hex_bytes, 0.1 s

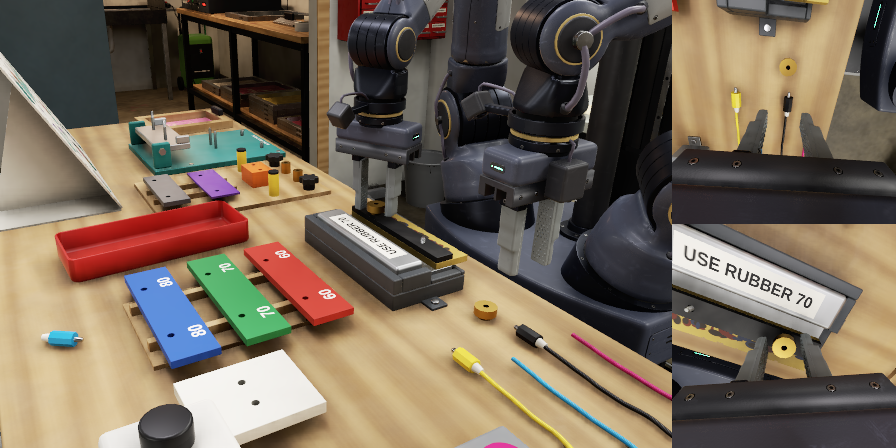R 61 319 815, 0 100 0, -84 0 54, 38. L 201 282 573, 0 100 0, 86 0 51, 38. Base. Camera 1243, 0 40 92, 100 -1 0

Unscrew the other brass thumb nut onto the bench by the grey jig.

7FC8028068037FD7EDFFD800800800800800800A83800800800
